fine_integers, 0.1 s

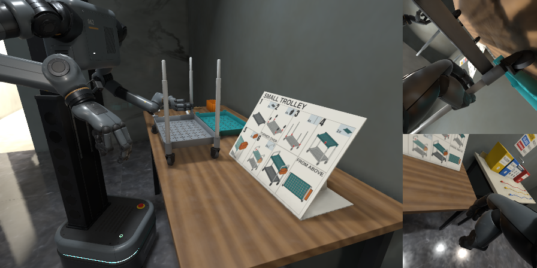R 396 -449 174, -1 0 -100, 97 -26 -1, 50, tips 17 13 123, 27 80 125, 6 80 125, -13 40 66. L 442 244 143, 98 17 3, -17 98 1, 11, tips 14 -35 123, 25 -62 125, 6 -63 124, -14 -43 57. Base. Camera 707 -908 413, -17 92 -35, 98 18 0
39609,-44856,17388,-24894,-19068,133,5007,1652,1333,12343,2652,7957,12492,560,8024,12459,-1311,4020,6634,44204,24385,14264,-1284,15329,1458,1098,1377,-3489,12272,2488,-6221,12472,560,-6253,12438,-1355,-4280,5679,0,0,0

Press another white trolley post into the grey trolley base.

39586,-44890,17369,-24893,-19065,126,5001,1648,1292,12341,2639,7965,12490,560,8009,12499,-1337,4085,6560,44197,24361,14260,-1284,15349,1460,1173,1394,-3467,12235,2486,-6294,12452,560,-6333,12400,-1346,-4289,5681,1,1,-5
